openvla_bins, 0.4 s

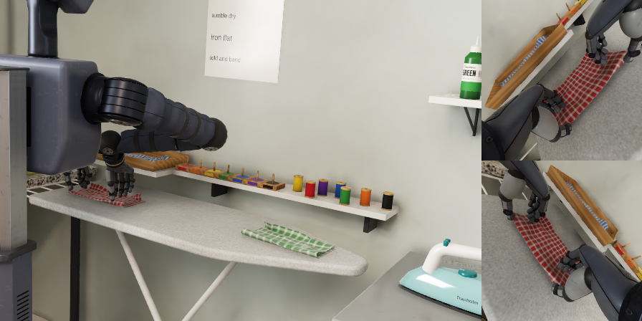R -406 110 1847, -6 97 24, 8 -23 97, 32, tips 15 24 125, 21 70 126, 4 70 126, -13 70 122, -28 72 110. L -550 84 1933, -3 97 22, -74 12 -66, 32, tips 15 -23 124, 21 -70 125, 4 -70 125, -13 -71 122, -27 -73 109. Base. Camera 1403, 7 -98 -19

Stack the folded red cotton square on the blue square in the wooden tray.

127 144 130 128 128 128 84 128 128 128 128 128 128 128 128 128 128 128 128 128 128 128 127 144 131 128 128 128 85 128 128 128 128 128 128 128 128 128 128 128 128 128 128 128 128 128 128
